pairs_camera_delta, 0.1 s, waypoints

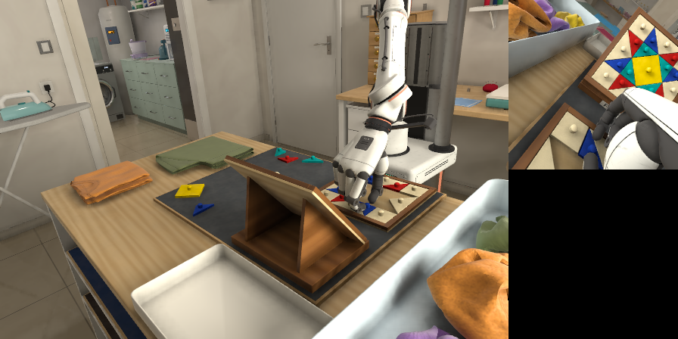R 284 95 921, 10 91 40, -73 34 -59, 11, tips 24 43 154, 25 90 157, 9 61 104, -14 59 91, -31 57 82. Base. Camera 510, -10 -91 -40

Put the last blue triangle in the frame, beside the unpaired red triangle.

position x=-7 y=-20 z=-3 rotation rx=+0.1 ry=-0.7 rz=-0.5 grip=+1 thumb thumb_x=+0 thumb_y=-1 thumb_z=+0 index index_x=-1 index_y=+0 index_z=+0 middle middle_x=+0 middle_y=+0 middle_z=+1 ring ring_x=+0 ring_y=-1 ring_z=+2 little little_x=+0 little_y=+0 little_z=+0 | base forward=+0 left=+1 turn_left=+0.0
